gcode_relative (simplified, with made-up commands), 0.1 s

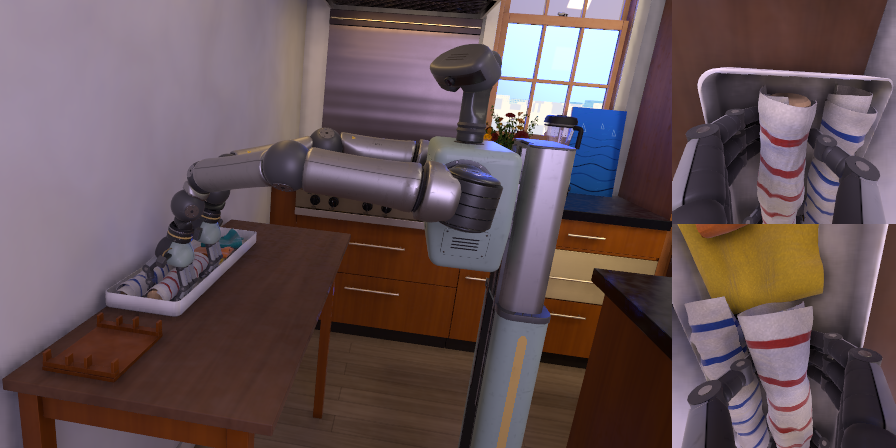R 748 -67 34, 25 0 -97, -97 1 -25, 51, tips 0 -35 145, 23 33 147, 0 33 147, -23 33 147. L 747 113 32, 25 0 -97, 97 -1 25, 50, tips 0 35 145, 23 -33 147, 0 -33 147, -23 -33 147. Base. Camera 214 1160 545, 11 -96 -27, -99 -14 8

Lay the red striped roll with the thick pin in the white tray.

T1 G91 G1 X0.0 Y0.0 Z0.0 A0.0 B0.0 C0.0 S50.6
T2 G91 G1 X1.1 Y-0.2 Z-0.1 A0.1 B-0.4 C0.0 S49.9
